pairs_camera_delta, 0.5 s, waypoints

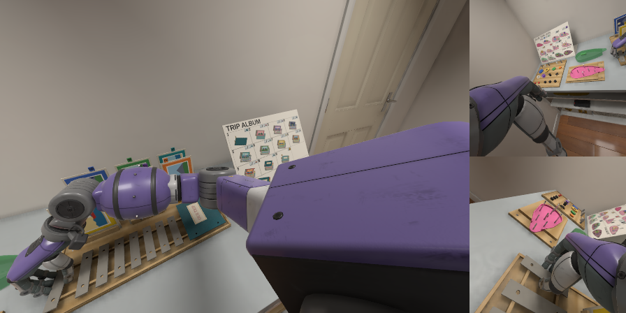R -407 289 372, -2 87 49, -85 24 -47, 18, tips 15 29 125, 21 62 126, 4 62 125, -13 59 122. L -330 266 -258, 0 87 50, 91 21 -36, 96, tips 15 12 123, 21 -106 124, 4 -106 125, -13 -107 122. Base. Head -65 30. Camera 463, 0 -87 -50

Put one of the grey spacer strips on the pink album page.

R: position x=+72 y=-57 z=-5 rotation rx=+0.1 ry=+0.5 rz=+0.3 grip=-15 thumb thumb_x=+1 thumb_y=+9 thumb_z=-2 index index_x=+0 index_y=-6 index_z=-1 middle middle_x=+0 middle_y=-1 middle_z=+0 ring ring_x=+1 ring_y=-2 ring_z=-1 | L: position x=+0 y=+0 z=+0 | base forward=+0 left=+0 turn_left=+0.0
